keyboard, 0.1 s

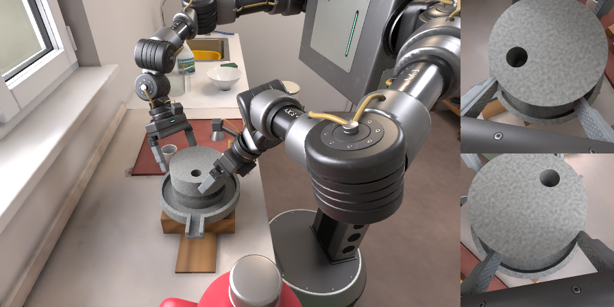R -137 493 600, 32 85 -42, -58 -18 -80, 110. L -29 493 524, -50 85 16, 56 18 81, 110. Base. Camera 659, 0 62 79, 100 0 0

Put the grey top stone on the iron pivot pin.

R> f4 L> f4 x1
